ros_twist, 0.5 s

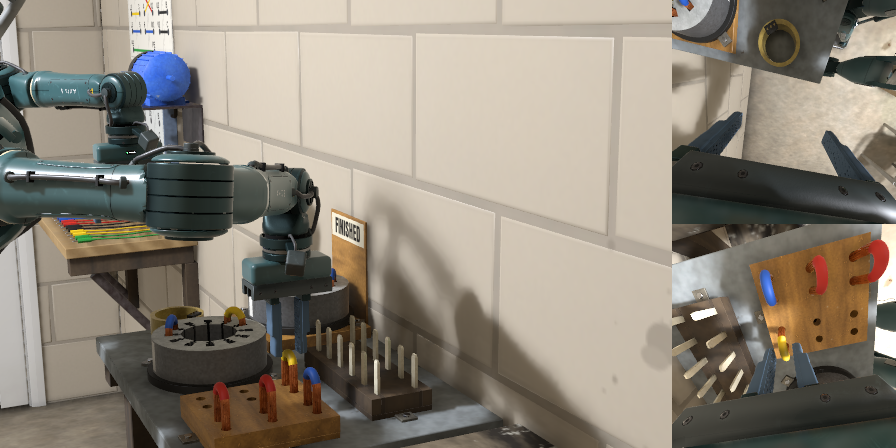R 445 -229 941, -1 0 -100, -100 -1 1, 24. L 348 269 1047, 2 1 -100, -100 0 -2, 110. Base. Camera -1 -1438 1367, 39 90 -20, 92 -40 -2

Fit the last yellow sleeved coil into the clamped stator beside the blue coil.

right_twist: {linear: {x: 0.000, y: 0.000, z: -0.014}, angular: {x: 0.01, y: -0.02, z: 0.00}}
right_gripper: {position: 0.000}
left_twist: {linear: {x: 0.000, y: 0.000, z: 0.000}, angular: {x: 0.00, y: 0.00, z: 0.00}}
left_gripper: {position: 0.110}
cmd_vel: {linear: {x: 0.000, y: 0.000}, angular: {z: 0.000}}
